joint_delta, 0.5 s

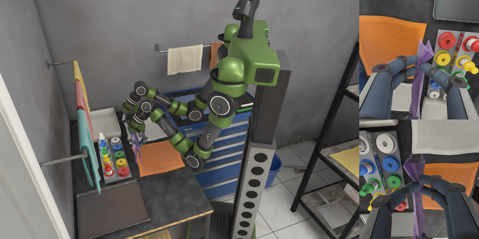R joints -15 22 103 11 -86 165, 605 -57 182, 0 0 -100, -84 -54 0, 0, tips 0 -9 142, 12 9 144, -12 9 144. L joints -22 12 118 -31 -101 -142, 515 104 181, 0 0 -100, 87 49 0, 1, tips 0 9 142, 12 -9 144, -12 -9 144. Torso joints 713. Base. Camera 104 1129 1104, 15 -80 -58, -98 -18 0

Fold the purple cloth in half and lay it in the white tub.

R519502498510504488500t500523486i500481490m500481491 L484516480491500511499t500476485i500520490m500519491 B500500500
